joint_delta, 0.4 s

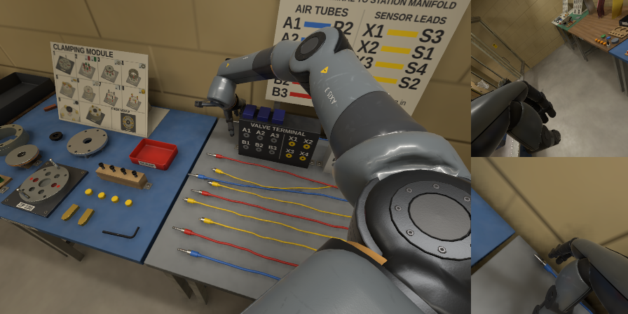R joints 85 55 -117 53 -100 53 -105, 672 -437 54, -13 -12 -98, 64 -77 1, 96, tips 17 -13 122, 29 106 123, 6 107 125, -13 40 66. L joints 118 146 -67 110 -94 110 -155, 247 524 510, 0 1 -100, -68 -73 -1, 22, tips 16 -28 124, 25 -66 124, 6 -66 124, -13 -40 66. Torso joints 722. Base. Head -35 48. Camera 115 -45 615, 55 -38 -74, -57 -82 0

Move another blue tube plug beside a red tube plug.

R473488505466505481486500t500500500i500500501m500500500r500500500 L500500500500500500500501t500500500i500500500m500500500r500500499
